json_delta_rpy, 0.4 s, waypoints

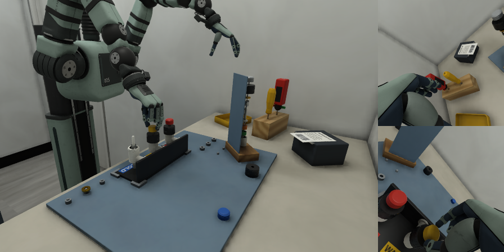R 430 -263 131, 0 0 -100, 93 -36 0, 14, tips 13 20 104, 13 58 105, 5 36 60, -8 34 53. L 571 115 318, 0 0 -100, -100 0 0, 81, tips 13 10 103, 18 -89 104, 3 -89 105, -11 -90 102. Base. Camera 691 -817 352, -25 91 -34, 96 27 2

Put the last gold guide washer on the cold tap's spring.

{"right": {"position": {"x": -10.5, "y": -19.6, "z": 15.5}, "rotation": {"roll": -0.1, "pitch": -0.2, "yaw": 0.7}, "grip": 0.32, "thumb": {"thumb_x": -0.1, "thumb_y": -7.5, "thumb_z": 0.0}, "index": {"index_x": 0.0, "index_y": 7.9, "index_z": 0.1}, "middle": {"middle_x": 0.0, "middle_y": 0.0, "middle_z": 1.5}, "ring": {"ring_x": 0.0, "ring_y": 0.0, "ring_z": 0.4}}, "left": {"position": {"x": 0.0, "y": 0.4, "z": -0.1}}}
